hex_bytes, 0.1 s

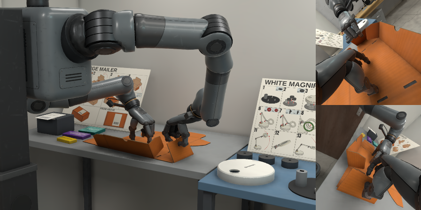R 63 445 1574, -10 99 11, -71 -15 69, 12, tips 17 23 108, 25 58 109, 6 44 75, -13 40 67. L -59 475 1714, 1 100 0, -82 1 58, 49, tips 17 -2 124, 28 -91 126, 6 -44 75, -13 -40 67. Base. Camera 494, 0 19 98, 100 -1 0

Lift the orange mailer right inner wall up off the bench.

7FB7DB7FD81F80A7DCE728008008007F17DF801800800800800800800800800800800800800A558008008007F38017F6800800800800800800800800800
